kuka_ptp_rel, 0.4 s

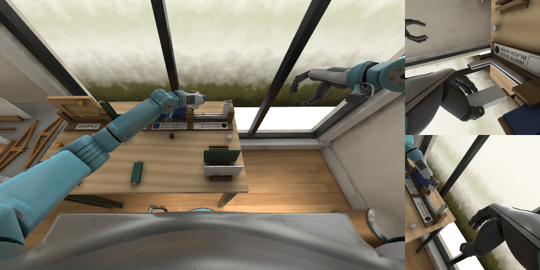R joints 29 66 -11 116 70 -65 9, 485 -336 319, 19 8 -98, 91 37 20, 43, tips 15 18 124, 23 76 125, 6 76 125. L joints 50 20 -56 79 43 -30 -63, 637 34 183, 84 -1 -54, 0 100 -2, 32, tips 15 -21 124, 23 -69 125, 7 -67 125. Torso joints 388. Base. Head 0 56. Camera 114 0 632, 56 0 -83, 0 -100 0

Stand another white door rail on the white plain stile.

R: GRIP(42.9)
L: PTP_REL {A1 -0.83, A2 -0.07, A3 0.39, A4 -0.08, A5 -0.88, A6 0.68, A7 0.56}
L: GRIP(17.3)
